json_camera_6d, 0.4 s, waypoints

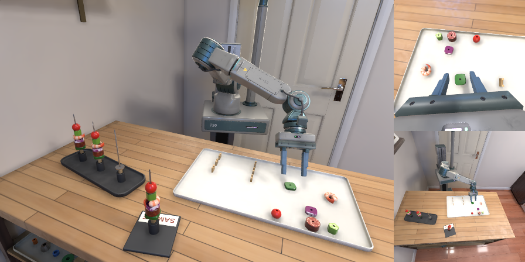R 303 127 706, -10 98 -17, -99 -8 11, 49. Camera 471, 3 -91 -42
{"arm": {"position": [0.303, 0.127, 0.706], "rotation": [-0.095, -0.179, -0.979, -0.990, -0.083, 0.111], "gripper": 0.049}}

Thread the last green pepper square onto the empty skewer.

{"arm": {"position": [0.302, 0.158, 0.721], "rotation": [-0.089, -0.178, -0.980, -0.991, -0.081, 0.104], "gripper": 0.046}}
